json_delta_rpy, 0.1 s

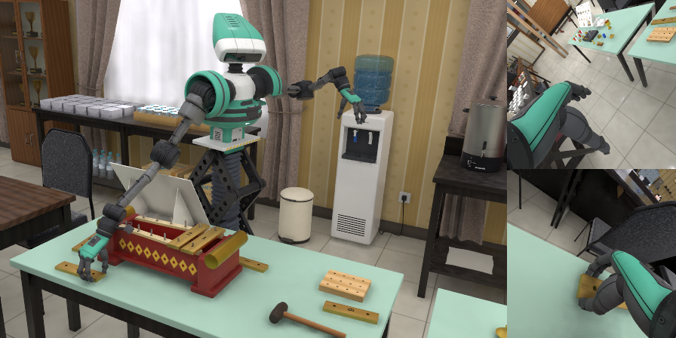R 48 -813 15, 0 0 -100, -3 -100 0, 43, tips 15 12 124, 24 68 125, 6 72 125, -10 41 57, -22 41 51. L 437 299 452, -1 0 -100, -97 24 1, 96, tips 15 12 123, 21 -106 124, 4 -106 125, -13 -107 122, -28 -104 102. Base. Camera 1282 -1666 867, -54 78 -30, 81 58 4

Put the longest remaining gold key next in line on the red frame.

{"right": {"position": {"x": 7.2, "y": 1.0, "z": 0.0}, "rotation": {"roll": -0.1, "pitch": -0.1, "yaw": 1.2}, "grip": 0.29, "ring": {"ring_x": 0.4, "ring_y": 1.7, "ring_z": -0.8}}}
